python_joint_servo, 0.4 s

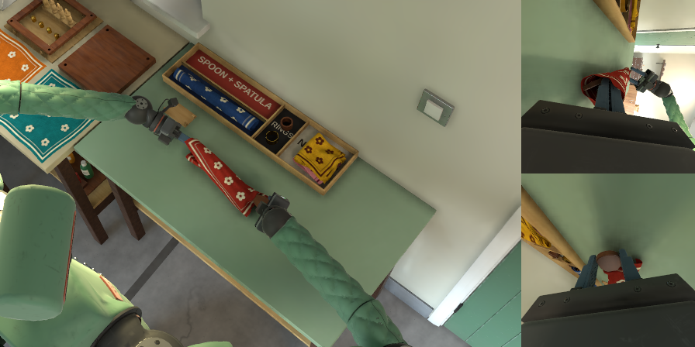R joints 65 47 -98 117 39 -41 -13, 672 -53 42, 39 49 -78, -87 -7 -49, 39. L joints 45 63 -77 102 148 -31 157, 689 242 47, 23 -90 -37, -17 -42 89, 1. Torso joints 735. Base. Camera 16 -562 1809, 36 30 -88, 64 -77 0
right.servo_j([1.132, 0.813, -1.708, 2.040, 0.672, -0.719, -0.236])
right.gripper.move(0.039)
left.servo_j([0.787, 1.100, -1.346, 1.785, 2.578, -0.535, 2.746])
left.gripper.move(0.001)
torso.move(0.735)
base.move(0.000, 0.000, 0.000)

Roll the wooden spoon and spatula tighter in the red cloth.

right.servo_j([1.065, 0.827, -1.668, 2.071, 0.490, -0.728, -0.179])
right.gripper.move(0.030)
left.servo_j([0.756, 1.100, -1.310, 1.782, 2.561, -0.577, 2.621])
left.gripper.move(0.000)
